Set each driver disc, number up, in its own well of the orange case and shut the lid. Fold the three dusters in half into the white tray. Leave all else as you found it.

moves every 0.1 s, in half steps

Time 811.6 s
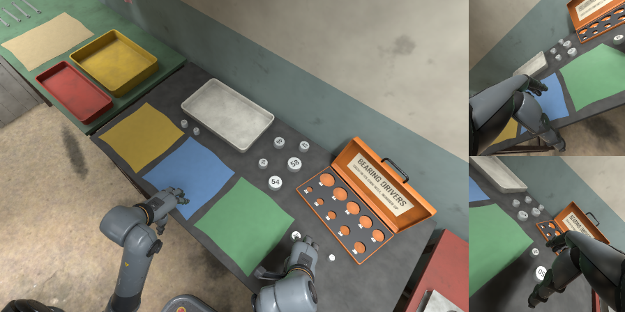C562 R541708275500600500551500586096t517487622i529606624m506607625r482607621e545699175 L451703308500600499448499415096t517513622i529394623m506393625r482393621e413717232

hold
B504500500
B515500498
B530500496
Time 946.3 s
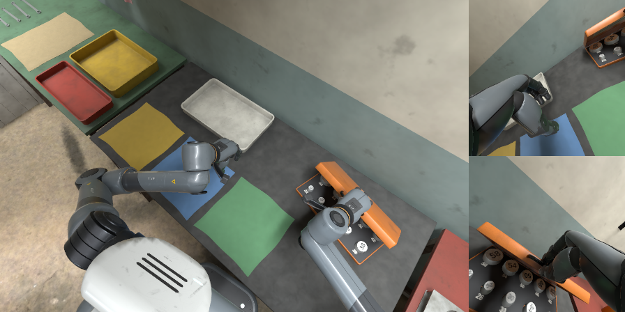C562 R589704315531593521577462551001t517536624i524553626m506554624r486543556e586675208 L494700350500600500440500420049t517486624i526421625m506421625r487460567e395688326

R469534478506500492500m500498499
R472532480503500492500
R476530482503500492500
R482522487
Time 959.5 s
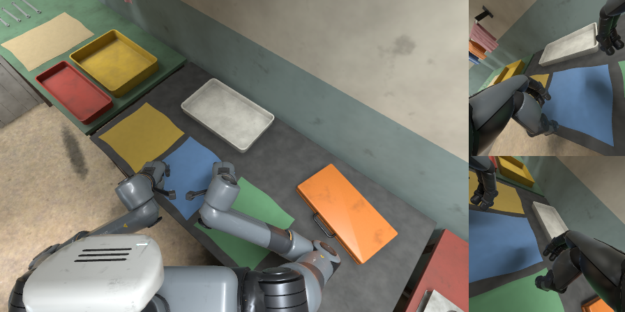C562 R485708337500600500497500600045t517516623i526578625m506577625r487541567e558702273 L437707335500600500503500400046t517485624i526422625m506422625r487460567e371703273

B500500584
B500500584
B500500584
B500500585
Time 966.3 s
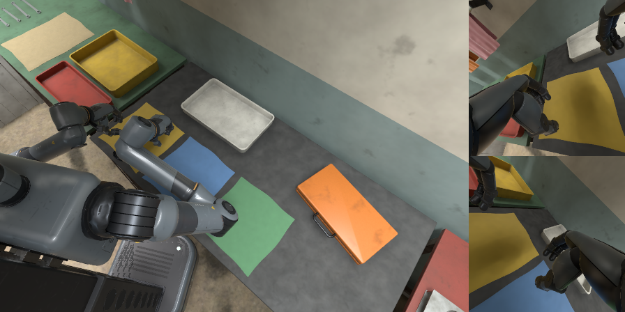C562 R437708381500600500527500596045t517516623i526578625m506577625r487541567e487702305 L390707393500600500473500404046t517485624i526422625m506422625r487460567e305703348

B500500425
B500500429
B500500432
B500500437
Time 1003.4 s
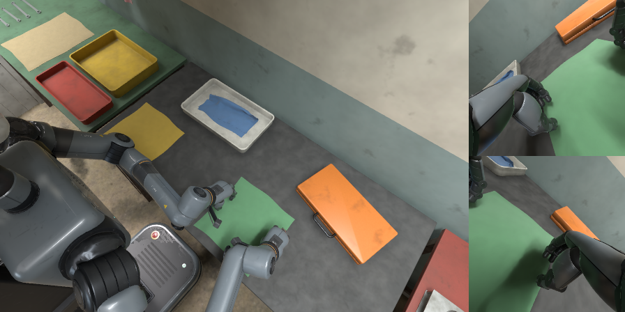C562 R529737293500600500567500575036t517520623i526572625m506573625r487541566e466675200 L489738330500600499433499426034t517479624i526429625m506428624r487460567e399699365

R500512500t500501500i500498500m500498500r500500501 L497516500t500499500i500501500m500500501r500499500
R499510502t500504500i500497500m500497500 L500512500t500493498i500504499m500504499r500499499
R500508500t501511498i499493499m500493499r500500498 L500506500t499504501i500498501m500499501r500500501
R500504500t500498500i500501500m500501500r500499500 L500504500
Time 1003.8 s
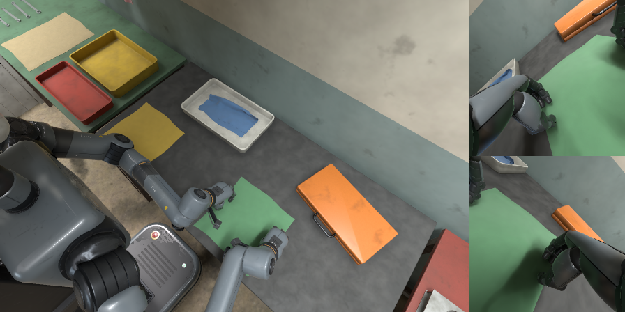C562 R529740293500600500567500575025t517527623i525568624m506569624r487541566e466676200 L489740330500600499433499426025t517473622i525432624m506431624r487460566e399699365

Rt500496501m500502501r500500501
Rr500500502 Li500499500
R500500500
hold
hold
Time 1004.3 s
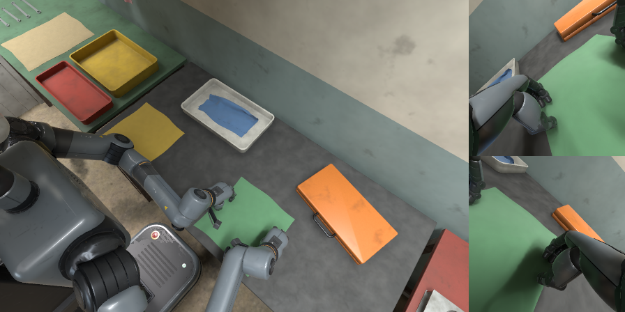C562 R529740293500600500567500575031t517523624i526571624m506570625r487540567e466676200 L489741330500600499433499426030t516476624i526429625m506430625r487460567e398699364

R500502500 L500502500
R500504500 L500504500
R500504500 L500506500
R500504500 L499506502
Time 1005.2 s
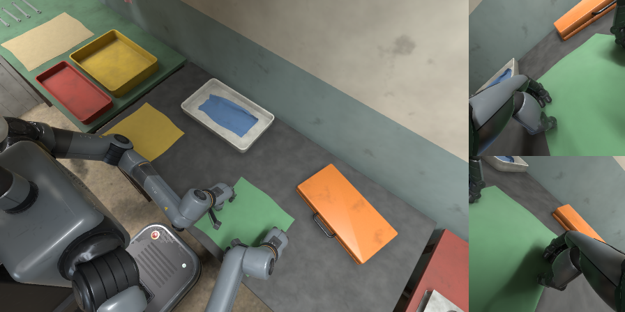C562 R529741293500600500567500574031t517523624i526571624m506570624r487540567e466677201 L489742330500600500433500426031t516477624i526429625m506430625r487460567e398699364

R498506499 Lt501501500
L500506500
Rt500504500i500498500m500498500 Lt501497500i500503500m500503500
Rt500506500i500496500m500495500 Lt500495500i499506500m500505500
hold
Rt500504499i500496500m500495500 Lt500495500i499507500m500506500
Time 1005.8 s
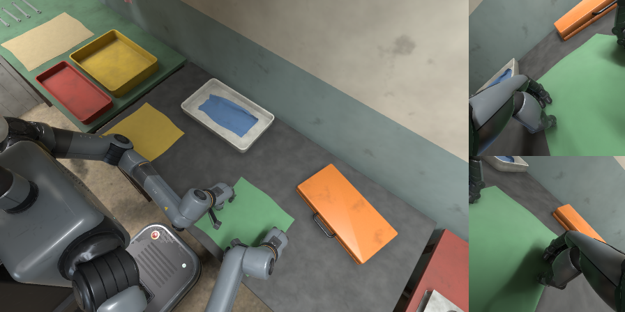C562 R529741293500600500567500574027t516524624i525567624m506567625r487540567e466677201 L489742330501600500433500426024t517473624i525432625m506433625r487460567e398699364

Rt500502499i500496500m500495500 Lt500495500i499508499m500506500
Ri500496500m500495500 Li500503499m500505500
R500506500i500496500m500495500 Lt500495500m500506500
Ri500496500m500495500 Lt500495500m500506500
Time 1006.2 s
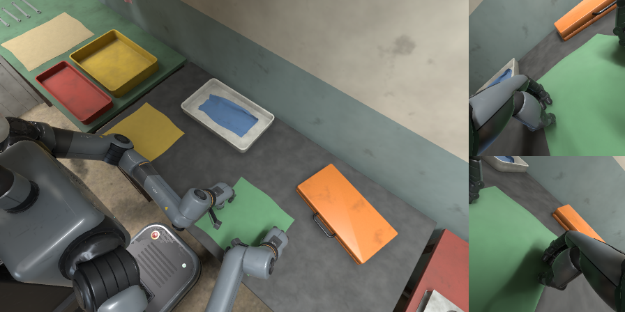C562 R530741293501600500567500575022t516525623i525563624m506564625r487540567e466677201 L490742330501600500433500426017t517469624i525435625m506437625r487460567e398699364

Ri500496500m500500499 Lm500501500
Ri500496500m500500499 Lt500495500m500501499
Ri500496500 Lt500495500
Ri500496500 L497506498t500495500
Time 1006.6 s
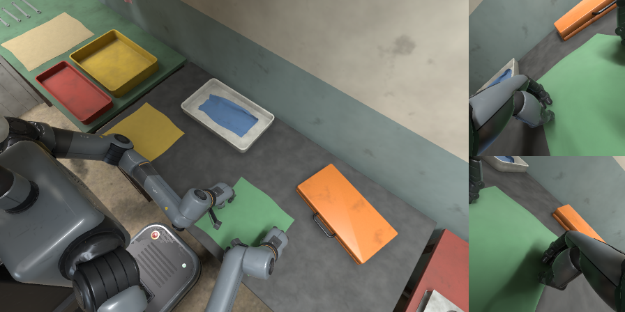C562 R530741293501600500567500575019t516526623i525559625m506564624r487540567e466677201 L489742330500600500433500426011t517464624i525435625m506436625r487460567e398699364

R498506499i500495500 Lt500494500
R498508499i499494499 Lt500494499
Ri499493499 Lt500493499
Rt501506499i500496498m500498499r500500499 Lt500492499
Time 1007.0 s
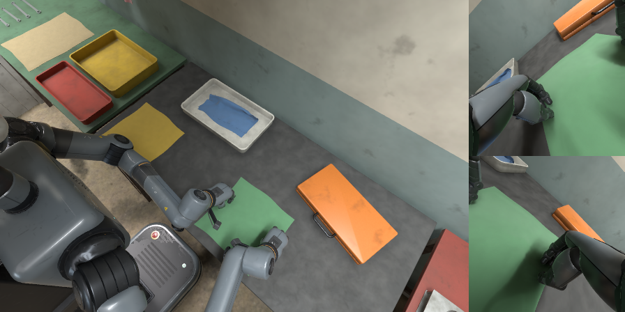C562 R530741293501600500567499575019t516525623i524557626m506564624r487540567e466677201 L489742329500600499433500426006t517459624i525435625m506437625r487460567e398700364

Rt501513497i499493497m500495498r500500497 Lt501492498i500503500m500503499r500500499
Rt502517496i499491496m500493498 Lt501488496i500506499m500506498r500500497
Rr500500497 Lt502483493i499509498m500509497
Rm500496499r500500497 Lr500500497
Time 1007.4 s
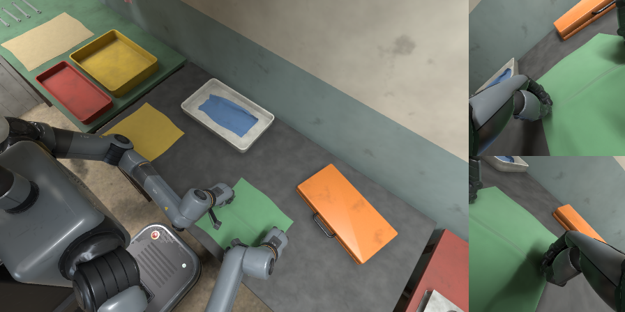C562 R530741293500600500567500575000t518540620i524552623m506557622r487540564e465677201 L489742330500600499433500426000t517449621i525438624m506442623r487460564e398700364

Rt500504499i500494498r500500497 Lr500500497
Rt500504499m500498500r500500497 Lr500500497
R500500500500500500500t501505499m500498500r500500497 L500500500500500500500r500500497
Ri499493498m500498500 Lr500500497
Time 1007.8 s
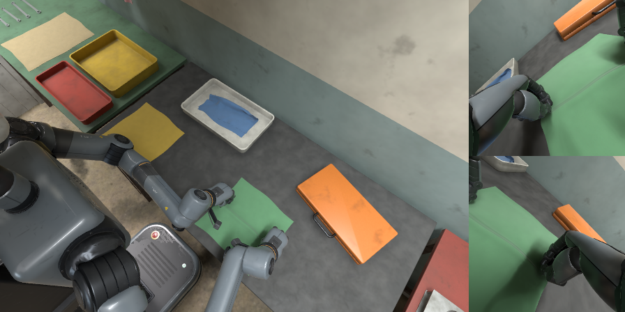C562 R530741293500600500567500574000t517540620i524551623m506555622r487540560e466677201 L489742330500600500433500426000t517449621i525439624m506443623r487460561e398700364

Rt501506498m500498499r500501497 Lm500504498
Ri499493498 Lr500499497
Rt501507498i499492498m500498500r500501498
Rr500501499
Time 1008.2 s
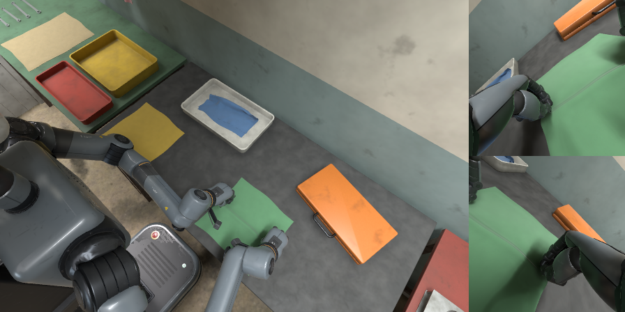C562 R530741293500600500567500575000t517540621i524550624m506553621r487542557e466677201 L489742330500600500433500426000t517449621i525439624m506443623r487459557e398700364

R498500499t501504499i500496498m500501501r500501500 L500498500t501497498i500504498m500502499r500500501
R498498499t501501501i500502500m500503502r500499505 L501496498t500504500i500504499m500502500r500501505
R498494499t500491502i501512500m500511502 L501494498502500501500t500517502i500499500m500495501r500500507
R498490499t500484502i502517501m500516502r500499505 L501490498t500524503i501492501m500489502r500500507
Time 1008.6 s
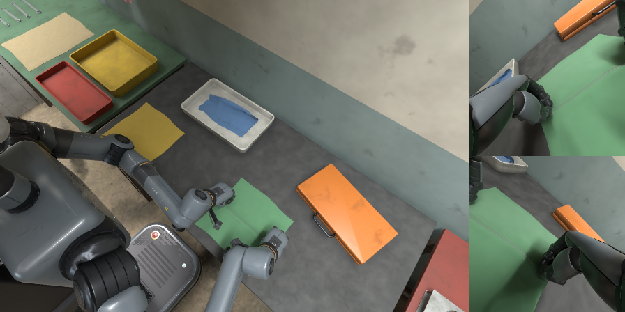C562 R529740293500600500567500575004t517537622i524555624m506558623r487541562e465677201 L490741330500600500433500426000t517458622i525440624m506441623r487460563e399699364

R497488500t500480501i502520500m500519501r500500506 L501490498t500527502i501486501m500483501r500500505
R496490502t500479501i502521500m500519501r500499505 L504492498t500524501i502482501m500482501
R495494504t500480501i502521500m500519501 L504494498t500521500i502482500m500481500
R493498503t500482500i502518500m500517500r500500501 L504498498t500519500i502482500m500482500
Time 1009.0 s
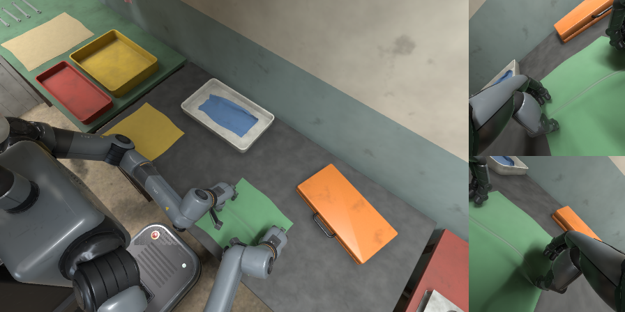C562 R528739294500600500567500575053t517512624i527582625m506582625r487540567e465676200 L490739329500600500433500426051t517487624i527419625m506419625r487460566e400699364

Li501488500
R497504500 L501502498
R499506502t500498500i500502500 L501504498
R499504502 L501506498
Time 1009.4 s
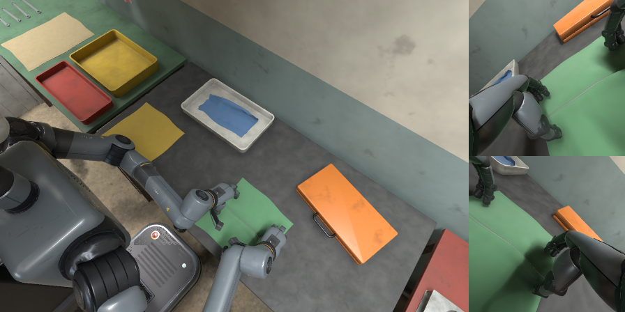C562 R528740294500600500567500575070t517503623i527590625m506590624r487540567e465677200 L491740329500600500433500426070t517497624i527410625m506410624r487460566e400699363

L500504500
hold
hold
R500502500 L499502502
R498506499 L500506503
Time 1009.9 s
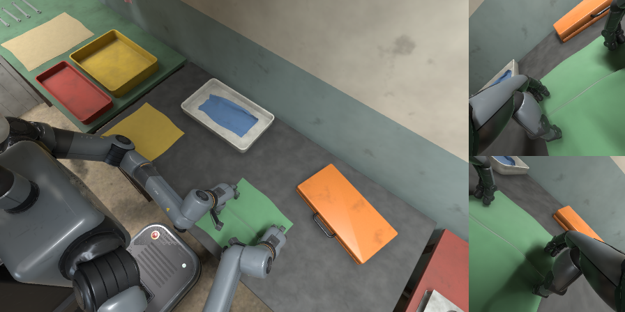C562 R528740294500600500567500575070t517503624i527590625m506590624r487540567e465677200 L491741329500600500433500426070t517497624i527410625m506410624r487460566e400699363

R497508498 L502508501
R497508498 L500508500
R498506499 L500506500
R500506500 L500506500
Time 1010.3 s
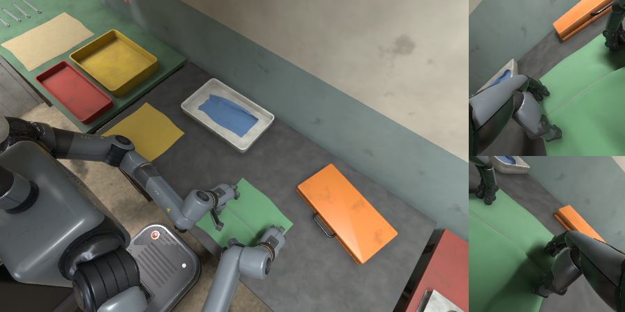C562 R527741293501600500567499575070t517503624i527590625m506591624r487540567e464678200 L491742329500600500433500426070t517497624i527410625m506410624r487460566e400699363

R500508500 L500506500
hold
hold
Rm500499501 L500508500t499499500
hold
R500506500 L500506500m500500501
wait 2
Rt500504500i500496500m500496500 Lt500496500i500503500m500504501
Rt500505500i500495500m500495500 Li500504500m500505500
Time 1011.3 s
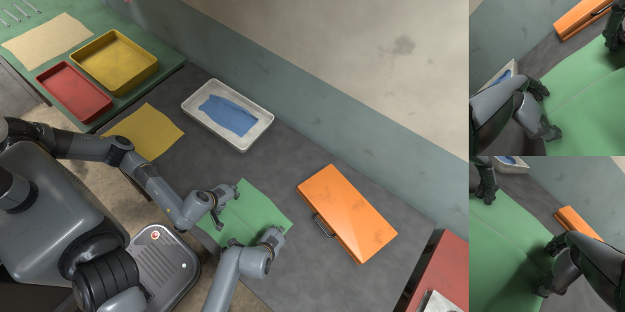C562 R527741294501600500567499574070t517503624i527589625m506590625r487540567e464678201 L491742329500600501433501426070t517497624i527410625m506410625r487460566e400699363

Lt500495500
Rt500505500i500495500m500495500 Lt500495500i500504500m500505500
R500506497t500505500i500495500m500495500 Li500504500m500501500
Rt500505500 Li500504500
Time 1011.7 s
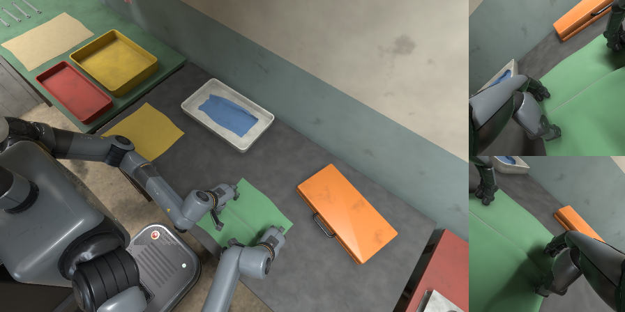C562 R527741294501600500567499575063t517506623i527583625m506588624r487540567e464678201 L491742329500600501433501426065t517495624i527416625m506411625r487460566e400699363

Rt500505500i500495500m500500501 Lt500495500i500504500
Rt500505500i500495500 Lt500495500i500505500m500501500
Rt500506500i500495500 Lt500495500
Ri500495500 Lt500495500i500505500m500501500
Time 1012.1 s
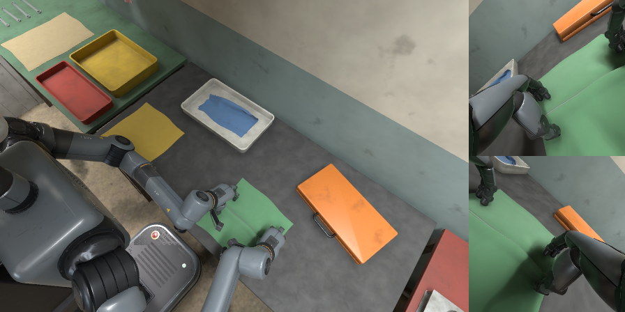C562 R527741293501600501567499575057t516510623i526577625m506589625r487540567e464678200 L491742329500600500433501426062t517493623i527419625m506410624r487460566e400699363

Rt500505500i500495500 Lt500494500i500505500
Rt500505500i500495500
Ri500495500 Li500505500
Rt501505500i499495500 Lt500495500
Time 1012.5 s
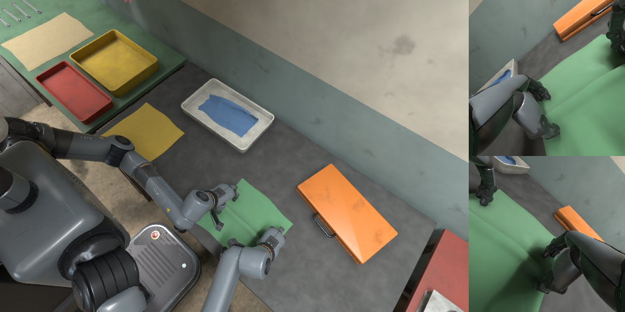C562 R527741293501600501567499575052t516512623i526573625m506589625r487540567e464678200 L491742329500600500433501426059t516491623i526421625m506410624r487460566e400699363

Ri499494500 Lt500495500i499506499
Rt501505500i499494500 Lt500495500
Ri499494500
Rt500504500i499493499m500500499 Lt501495500i500504500
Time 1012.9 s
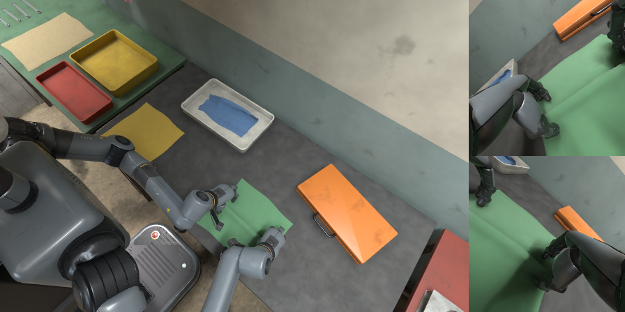C562 R527741294501600501567499575046t517516624i526569626m506588625r487540567e464678200 L491742329500600500433500426055t516490623i526426624m506410624r487460566e400699363

R500508497498502503500t500504500i500497499 Li500504500
Rt500504500 Lt501500500
Rt500504500 Li500504500
Rt500504500 Li500504500
Rt500504500i500498500 Lt500499500
Rt500505500 Li500505500
hold
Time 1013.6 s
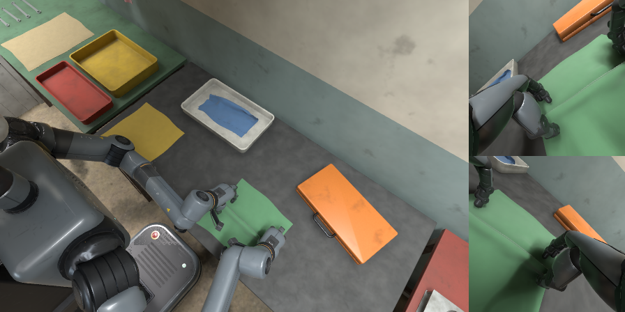C562 R527741293500600500567500574042t517521624i526570625m506588624r487540567e464678201 L491742329500600500433501426053t516491623i526431625m506411624r487460566e400699363

R501506498t500505500 Li499505500
Rt500505500 Lt501493500i500503499m500503500
Lt501485499i499507498m500507500r500500498
Rt500505499 Lt502477497i499511497m500511499r500500497
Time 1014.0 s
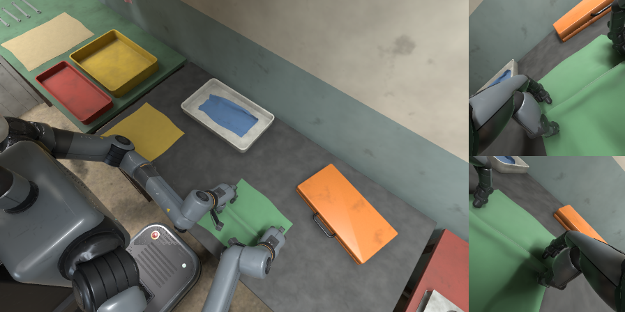C562 R527741293500600500567500574040t517523624i526570625m506588624r487540567e464678201 L491742329500600500433500426044t517485623i525435624m506414624r487460565e400699363

Rt500506499 Lt502477496i499511497m500511498
Lt501481496i499509498m500511498r500500497
L500504500t500489498i499508499m500511499r500500497
Rt500502500 Lt500493499i499507499m500509499
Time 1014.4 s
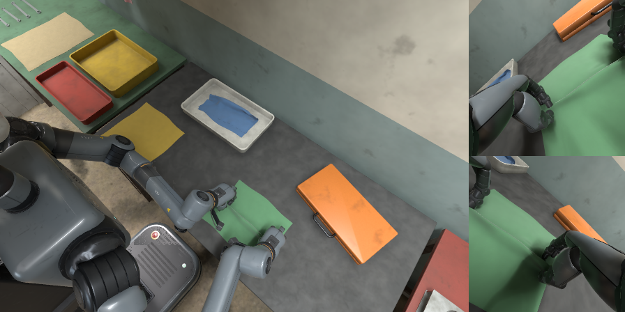C562 R527741294500600500567500574034t517528623i526569625m506588624r487540567e464678201 L491742329500600500433500426011t518463620i524446622m506425623r487460562e400699363

L498504499t500494499i499506499m500508499r500500497
R500508497 L500506500t501493498i499507498m500507499
Rt500502500 Li499508499m500506500r500499497
R500506497 Lt501492498i499509498m500505500
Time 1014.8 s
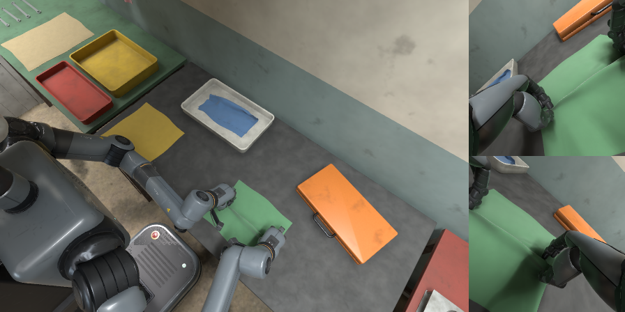C562 R527741294500600500567499574034t517529623i526569625m506588624r487540567e464678201 L491742329500600500433500426006t518463621i524448623m506433622r487459559e400699363

Lt501490497i499510498m500504500r500499498
R500508497t500503500 Lt501488496i499511497m500504499r500499499
Lt501487496i499511497m500504500r500499499
L498508499t502486496i499512497r500499499
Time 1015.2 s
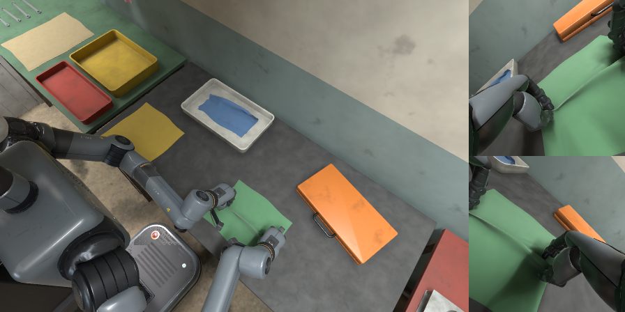C562 R527741294500600500567499574032t517530624i526570625m506588624r487540567e464678201 L491742329501600500433500426003t516463621i524450624m506438622r487458557e400699363

Rt500503500 L498508499t503486496i499512496m500503500r500499499
Rt500504500 L500508500t503485495i499513495m500503499
L499508502t503484495
R501506498t500505499 Lm500503500
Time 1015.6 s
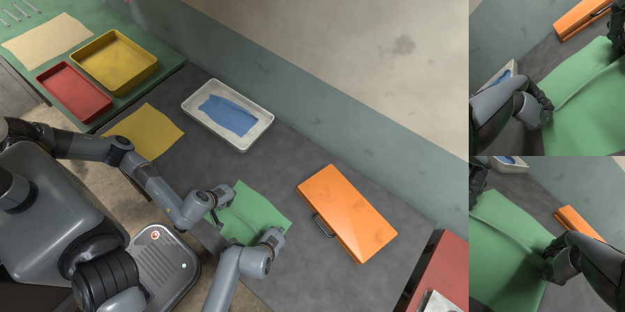C562 R527741293500600500567500574031t517532624i526570625m506588624r487540567e464678201 L491742329500600500433500426000t515462622i524451625m506441621r486457556e400699363

Rt500505499 L500506503t504484495m500502500
Lm500502500
Rt500503500 Lt504484494m500502499
hold
Rt500502500 Lt504484494
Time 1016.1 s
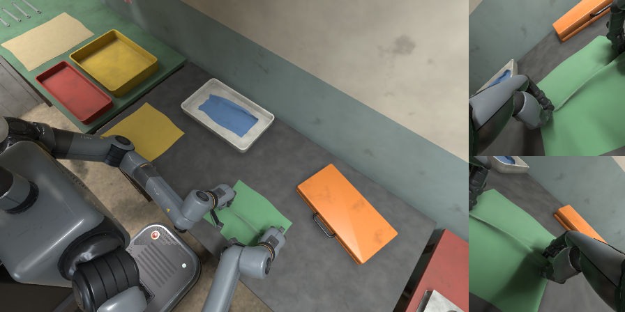C562 R527741293500600500567500574026t517536624i526570625m506588624r487540567e464678201 L491742329500600500433500426000t515461622i524450625m506444621r486457556e400699363

R500508497t500503500 Lm500501500
Rt500504500
hold
Rt500505499 L500508503
Rt500505499 Lt504484494
Rt500502499i500496499m500499500
Rt501510496i499492498m500495500r500500498
Rt502518493i499488497m500491499r500500497
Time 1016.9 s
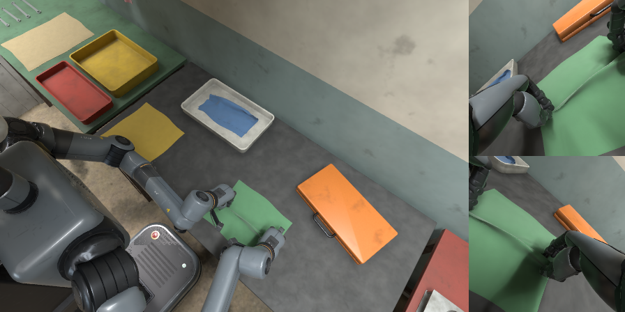C562 R527741293500600500567500574022t517538624i525567625m506587624r487540566e464678200 L491742329500600500433500426000t514459621i524450625m506444621r486457556e400699363

Rt503521491i499489497m500490499 Lm500501500
R502506501t502514494r500500497
Rr500500497
Rt502511495m500495500
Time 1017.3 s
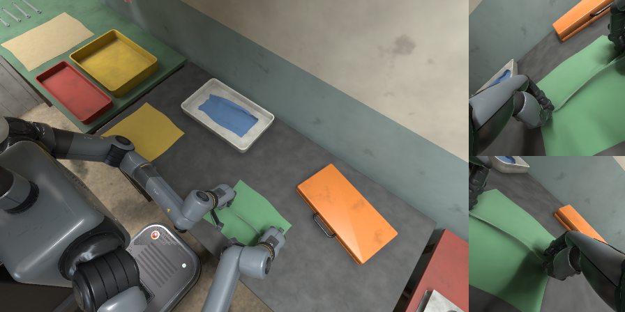C562 R527741293500600500567500574006t517548620i525562623m506580623r487540563e464678201 L491742329500600500433500426000t514459621i524451625m506444621r486457556e400699363

Ri499493498r500500497
Rt502512495
Ri499492498m500497500r500500497
Rt503519491i499488497m500493499r500501497
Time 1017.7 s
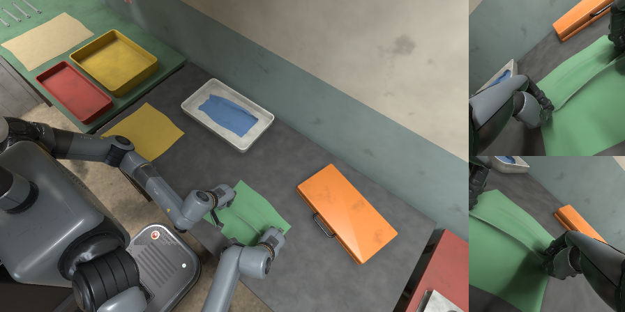C562 R527741293500600500567500574004t517549620i525562624m506578624r487541559e464678201 L491742329500600500433500426000t514459621i524451625m506444621r486457556e400699363

R501504498t503520489i499487496m500492498
Rt504521489i499486495m500492498
Rt504521489i499485495r500501499
hold
Ri499484495m500496499r500501499
R503504500t505521489m500495499
hold
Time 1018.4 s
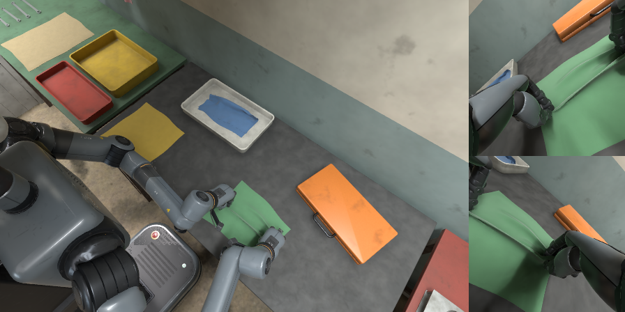C562 R527741293500600500567500574000t516552620i525563624m506572622r486543556e464678201 L491742329500600500433500426000t514459621i524451625m506444621r486457556e400699363

Ri499483494
Rt505522489m500495499
Ri499482494
R501500498 L499504504
R501494498t505522489i498481494m500494499 L499496504
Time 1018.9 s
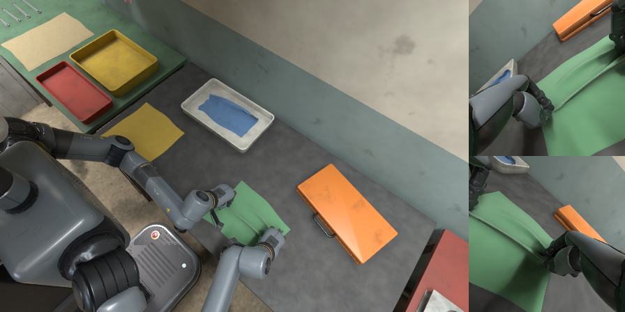C562 R527741293500600500567500574000t515553621i525564625m506571623r486543556e464678200 L491742329500600500433500426000t514459621i524451625m506444621r486457556e400699363

R503488500t505522488i498480493m500494498 L500488503
R503480500t506523488 L499482502
R500474500i498479493m500494498 L500476500
R498474499 L500474500
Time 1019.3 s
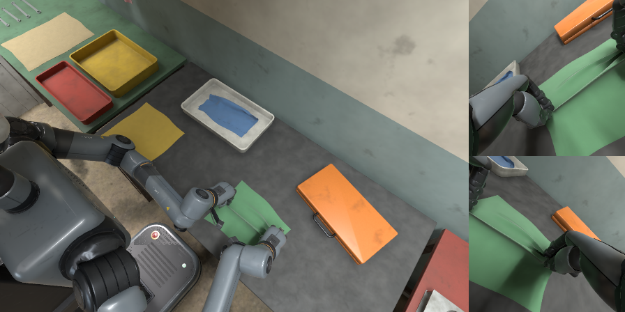C562 R527736293500600500567500574000t514554621i525563626m506571622r486543556e465676200 L491737329500600500433500426000t514459621i524451625m506444621r486457556e400699363

R500472500 L500472500
R503472500 L499472502
R501476498 L500474500
R500480500i498479492 L500480500
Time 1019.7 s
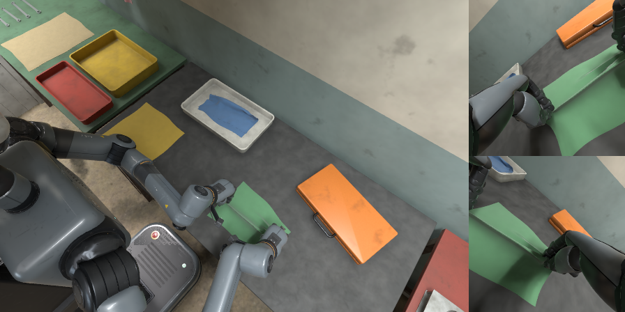C562 R527731293500600500567500574000t514554621i525563626m506570623r486543556e465673199 L491732329500600500433500426000t514459621i524451625m506444622r486457556e401698363

R500486500 L500486500
hold
R500498500
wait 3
L500504503
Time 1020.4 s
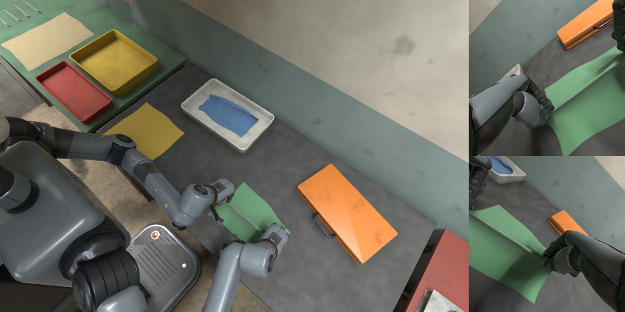C562 R527729293500600500567500574000t514554621i525563626m506570623r486543556e466672198 L491731329500600500433500426000t514459621i524451625m506444622r486457556e402698363

L502508504
L503510507
L504510508
L505510506t504495498i500503499m500496501r500501502
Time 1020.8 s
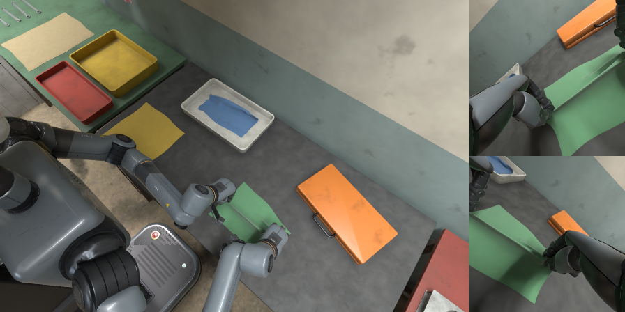C562 R527729293500600500567500574000t514554621i525563626m506570623r486543556e466672198 L492732330500600500433500426000t514459621i524451625m506444622r486457556e401698363

L504510505t503512502i501485502m500486503r500501505
L504508505t503524502i502476501m500479503r500502509
Rm500494498 L504508505t503526502i503472499m500482502
L504506505498500499500t501518501i502481498r500501505
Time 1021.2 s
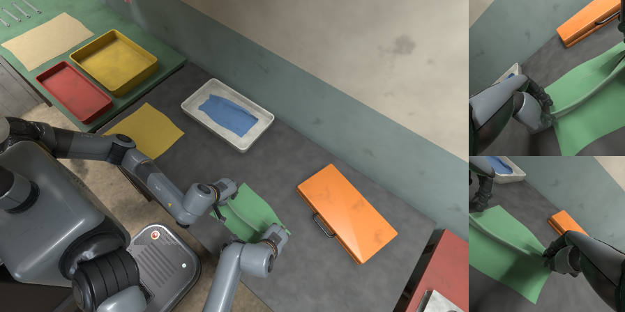C562 R527729293500600500567500574000t514554621i525563626m506570622r486543556e466672198 L493734331500600500433500426032t517477623i525432627m506426625r487459564e401698363

L504506505t500507500i501490498r500500503
L504508505
R500500500 L503508502r500500501
L503508502
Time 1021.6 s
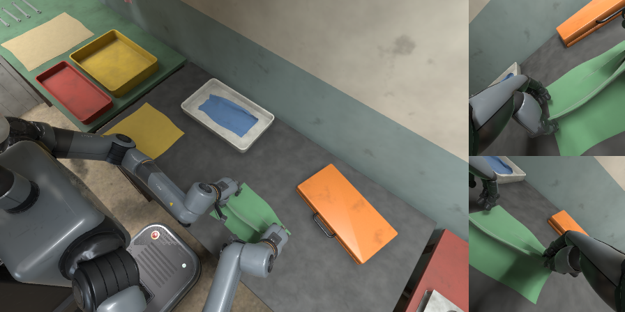C562 R527729293500600500567500574000t514554621i525563626m506570622r486543556e466672198 L494736332500600500433500426046t517485623i526422625m506422625r487459567e401698363

L503506502e504496505
L502508504
L502508504
L502508504
